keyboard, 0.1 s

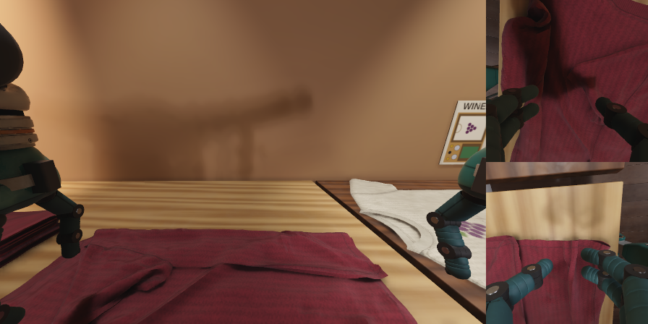R 250 162 128, 0 100 0, -1 0 -100, 32, tips 0 -25 145, 12 24 147, -12 24 146. L -235 171 150, 1 100 0, -17 0 98, 66, tips 0 42 146, 12 -40 147, -12 -41 147. Base. Head 0 14. Camera 287, 0 24 97, 100 0 0

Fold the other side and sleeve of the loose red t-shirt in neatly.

B -9 0 0.0
